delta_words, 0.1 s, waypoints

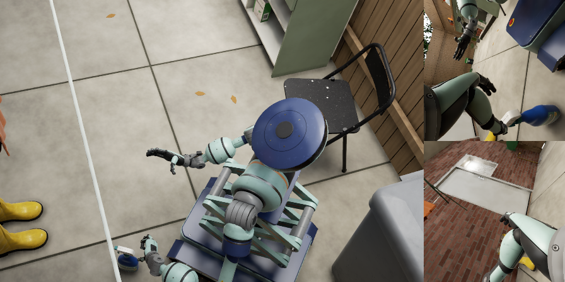R -41 2086 1111, -62 -32 -72, -75 0 66, 96, tips 15 -36 106, 21 130 107, 4 131 108, -13 131 105. L -95 2232 730, -56 82 13, -22 0 -98, 75, tips 15 -2 125, 24 -92 125, 6 -92 125, -10 -40 66. Camera 2573, 9 85 51, 99 -10 0

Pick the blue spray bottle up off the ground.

R left 1 down 1t500500500m500500500r500500500 L down 1 away 1 tipaway 0 open 1t500500500i500501500m500501500r500500500
